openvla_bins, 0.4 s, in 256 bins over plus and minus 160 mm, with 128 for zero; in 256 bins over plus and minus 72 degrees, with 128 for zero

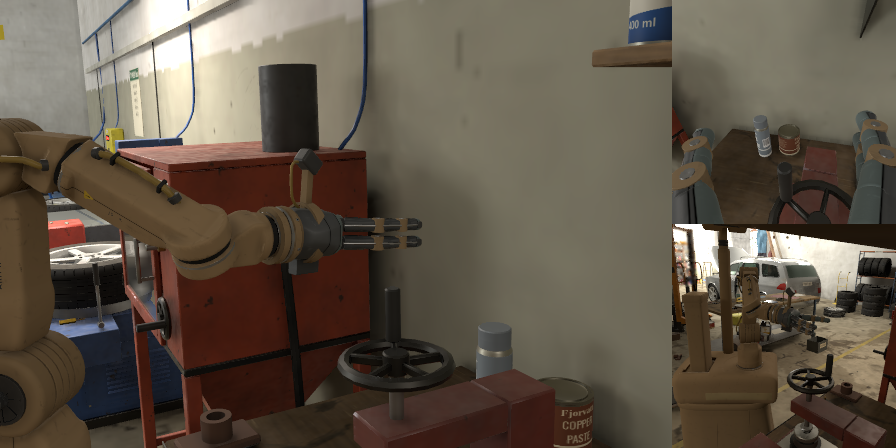R 41 3 762, 74 -6 67, 67 11 -73, 106, tips 0 -64 122, 10 62 123, -10 63 123. Camera 611, -3 -98 -18

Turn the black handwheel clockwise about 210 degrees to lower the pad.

121 128 121 128 128 128 255 128 128 128 128 128 128 128 128 128
